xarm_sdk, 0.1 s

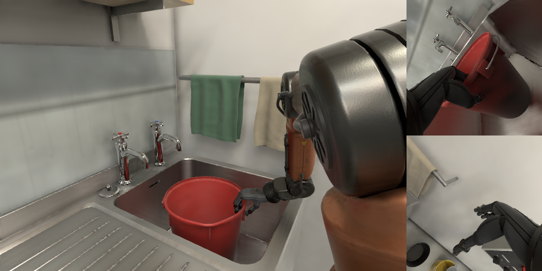R 484 64 1359, 0 0 -100, 100 0 0, 81, tips 13 -10 103, 18 89 104, 3 90 105, -11 90 102. L 449 450 843, -7 31 -95, 19 -93 -32, 8, tips 14 -24 104, 18 -45 105, 4 -45 104, -11 -47 102. Camera -182 203 1324, 80 51 -31, 53 -85 -1
right.set_servo_cartesian([484.0, 63.9, 1359.4, -180.0, 0.0, 89.9])
right.set_gripper_position(850)
right.move_thumb(12.5, -10.3, 103.3)
right.move_index(17.8, 89.0, 104.3)
right.move_middle(3.3, 89.6, 105.3)
right.move_ring(-10.6, 89.9, 102.2)
left.set_servo_cartesian([448.6, 449.5, 842.7, -161.3, 0.3, 11.8])
left.set_gripper_position(89)
left.move_thumb(13.6, -23.6, 103.7)
left.move_index(17.6, -44.7, 105.0)
left.move_middle(4.1, -44.6, 103.9)
left.move_ring(-10.6, -46.5, 101.8)

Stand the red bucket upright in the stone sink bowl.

right.set_servo_cartesian([484.0, 64.0, 1359.5, -180.0, 0.0, 89.9])
left.set_servo_cartesian([448.4, 449.2, 842.5, -161.2, 0.4, 11.7])
left.set_gripper_position(335)
left.move_thumb(13.0, -13.9, 103.7)
left.move_index(17.6, -60.3, 105.0)
left.move_middle(4.1, -58.7, 104.9)
left.move_ring(-10.6, -60.8, 101.8)
